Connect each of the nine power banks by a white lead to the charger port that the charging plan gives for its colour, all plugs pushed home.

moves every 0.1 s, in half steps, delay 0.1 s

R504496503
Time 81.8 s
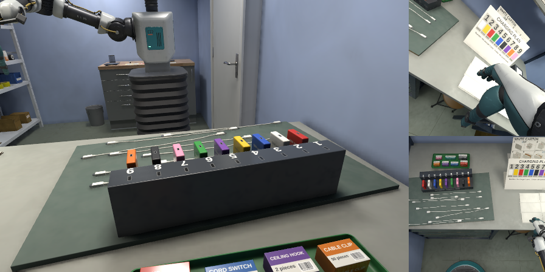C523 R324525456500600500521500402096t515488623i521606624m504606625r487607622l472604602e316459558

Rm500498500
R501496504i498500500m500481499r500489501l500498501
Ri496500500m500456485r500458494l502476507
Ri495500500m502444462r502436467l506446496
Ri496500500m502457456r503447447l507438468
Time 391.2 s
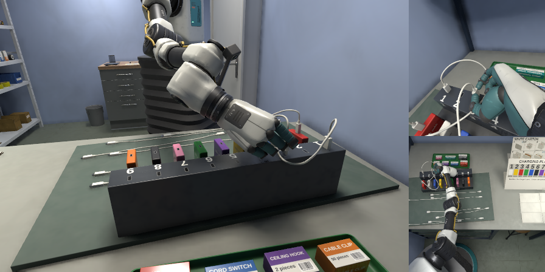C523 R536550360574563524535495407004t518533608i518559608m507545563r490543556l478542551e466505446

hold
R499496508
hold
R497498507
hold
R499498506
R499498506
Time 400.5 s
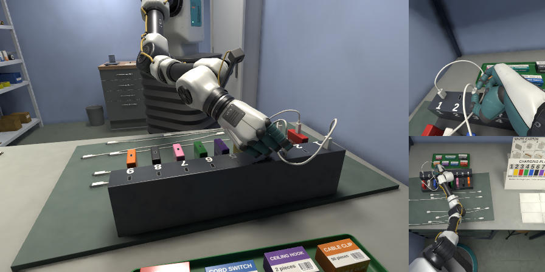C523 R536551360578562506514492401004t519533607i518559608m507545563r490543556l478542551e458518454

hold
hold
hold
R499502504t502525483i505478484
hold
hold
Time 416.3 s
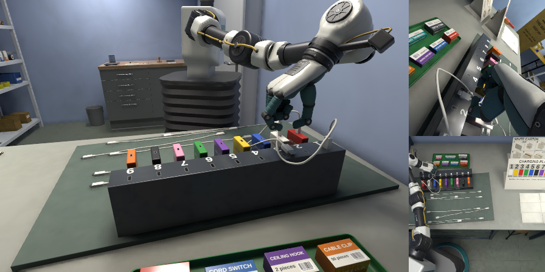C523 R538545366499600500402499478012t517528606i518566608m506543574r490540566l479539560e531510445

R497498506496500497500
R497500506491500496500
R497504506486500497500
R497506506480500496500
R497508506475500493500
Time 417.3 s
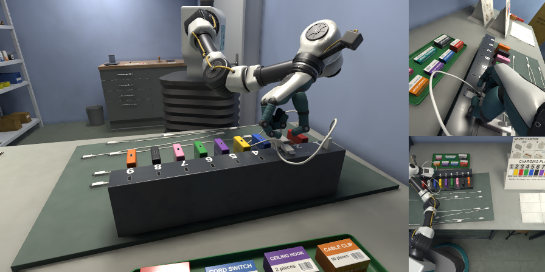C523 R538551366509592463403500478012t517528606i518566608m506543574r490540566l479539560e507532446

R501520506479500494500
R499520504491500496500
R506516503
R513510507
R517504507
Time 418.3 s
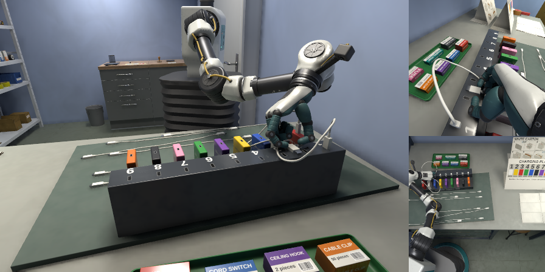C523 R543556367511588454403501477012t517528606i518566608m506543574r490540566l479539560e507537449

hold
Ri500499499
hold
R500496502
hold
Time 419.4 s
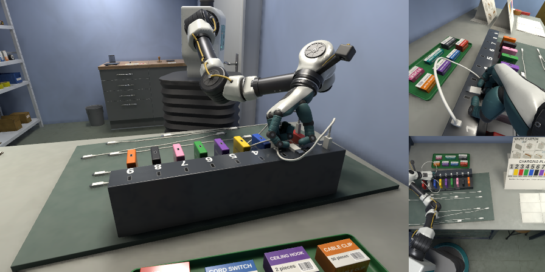C523 R543556367512588454403501477011t517528606i518566607m506543574r490540566l479539560e506537449

R490500500500482502500
R491500502500484500500
R493498503500490500500
hold
hold
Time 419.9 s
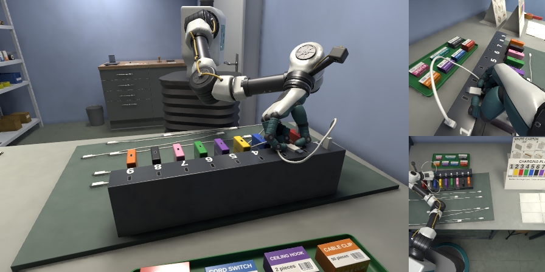C523 R542557366516588456406500465011t517528606i518565607m506543574r490540566l479539560e498536447

hold
hold
hold
R500498502
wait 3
Ri500500501
Rt500502500i500499500
R500494502t501507498i501494498m500500498r500500498l500500498
Rt501512496i502489495m500500497r500500497
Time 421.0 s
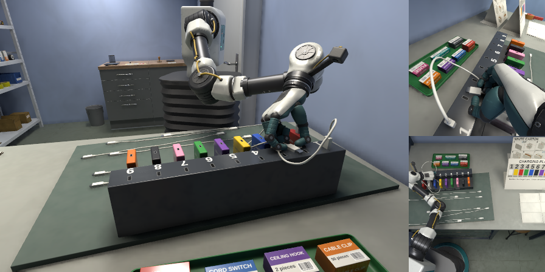C523 R542557366516588456406500465009t517530606i518564607m506543574r490540566l479539559e499536447

Rt501512495i502488495m500500497l501500497
Rt499496502i499503502m500500502r500500502l500500501
Rm500500502r500500502
Rt499495502i499504502
Rt500497501m500500501r500500501
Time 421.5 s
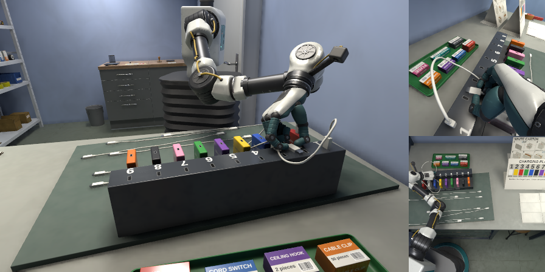C523 R542557366516588456406500465009t517530607i518564608m506543573r490540565l479539559e499536447

Rt501500500i500501500
Ri500499499
Rt500505499i501494499
Rt500505500
Rt500504500
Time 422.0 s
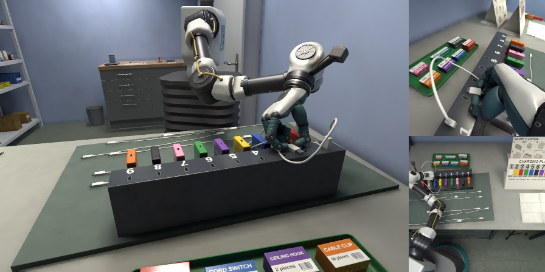C523 R542557366516588456406500465005t517532606i518561608m506543574r490540566l479539559e499536447

Rt500498500i500499500
Rt500501498i500496498m500500499r500500499l500500499
Rt501505497i501493497m500500497r500500497l501500497
Rt501508496i502492496
Rm500500497r500500497
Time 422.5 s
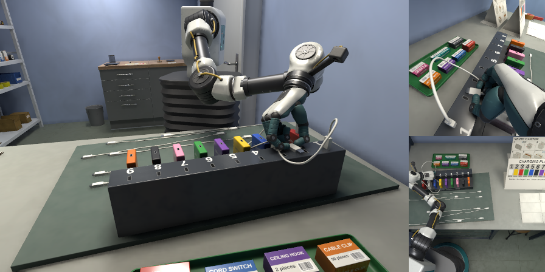C523 R542557366516588456406500465004t518532606i518560608m506543571r490540564l479539557e499536447

Rt500508497i501492497m500500497r500500497l501500498
Ri501492496m500500497l500500498
Rm500500497r500500497l500500498
Rm500500497r500500497l500500498
hold
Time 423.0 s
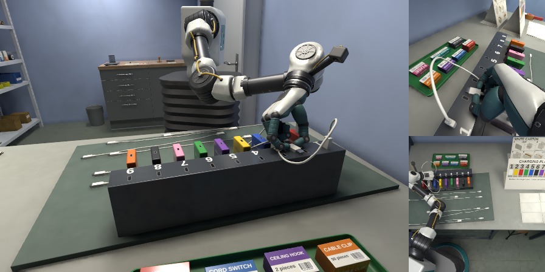C523 R542557366516588456406500465003t518533606i518560608m506543567r490540560l479539554e499536447

Rm500500497r500501497l500501498
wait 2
R497492504m500501498r499501499l500501499
R497486504
R498482502
R500480502m500501500r500502499l500501499
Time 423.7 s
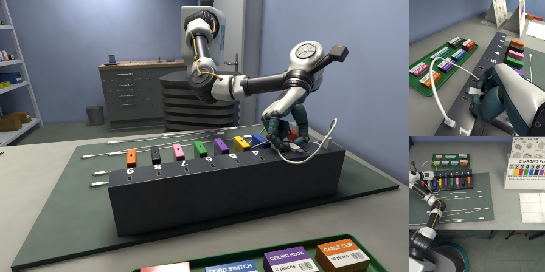C523 R542556366516588456406500465004t518533606i518560608m506544563r490541557l478541552e498536447

R499484504
R499490504
hold
hold
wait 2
Rt501514493i502486492m500500501r500500501l501500501
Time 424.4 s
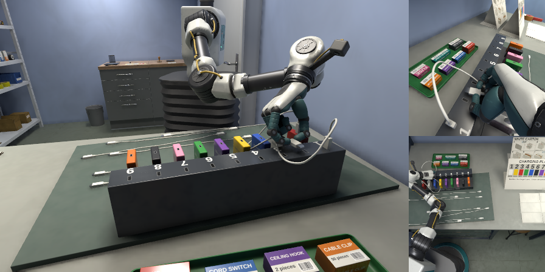C523 R542554366516588456406500465004t518533606i518560608m506545563r490543556l478542551e499535447

Rt502522487i504480486
Rt503524485i505478484
Ri505477484m500500499r500500499
Rl500500499
hold
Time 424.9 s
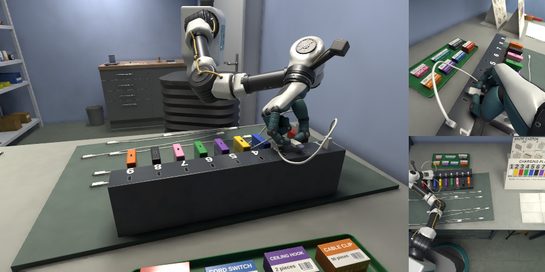C523 R542554366516588456406500465004t518533607i519559608m506545563r490543556l478542551e499535447

Rt503524484
hold
hold
R496488501501494504500
R494478501502486511500
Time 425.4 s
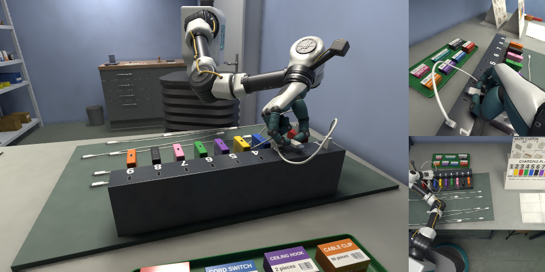C523 R542554366516589457407499464004t518533607i519560609m506545563r490543556l478542551e498535446

R489466502505478517500
R489462504506474521500
R489462504508470524500
R491466502507468526500
R491472502509468526500
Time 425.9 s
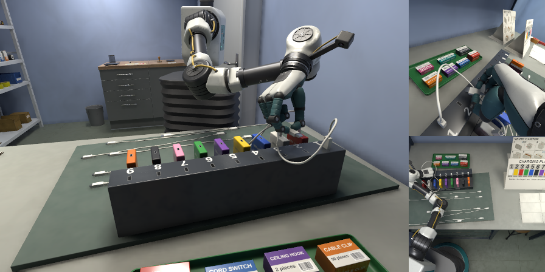C523 R539546366508593464419486443004t518533607i519560609m506545563r490543556l478542551e493530443

R493480503511468527500
R496488501511468527500
R496494499511468527500
R496496497511468527500
R496496497511468527500
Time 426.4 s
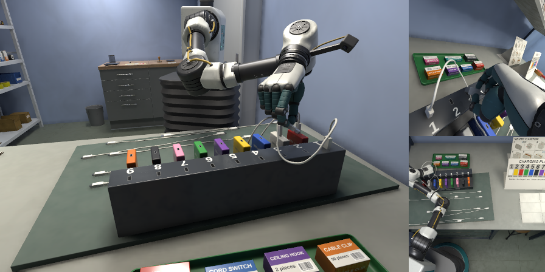C523 R537544366495597475443476422004t518533607i519560609m506545563r490543556l478542551e489527442

R494496499511470527500
R494496499509470528500
R494494499509470528500
R494494499509470528500
R494494499511470529500
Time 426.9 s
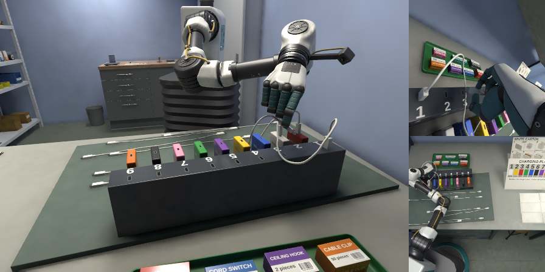C523 R535544365477595480472474408004t518533607i519560609m506545563r490543556l478542551e487525441

R492494499511470529500
R493494497509470528500
R493492497509470528500
R494492497509470530500
R493490497509470530500
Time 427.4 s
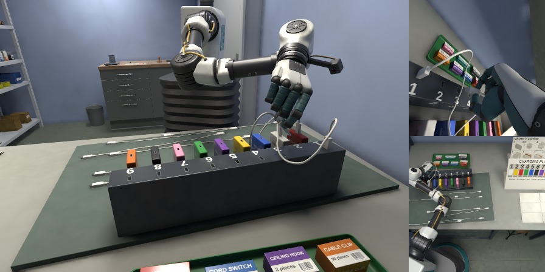C523 R533543364458589480503479402004t518533607i519560609m506545563r490543556l478542551e485523440

R493492495507472530500
R493494493507474530500
R499506494503482527500
R503514493500490524500
R507518495498496520500
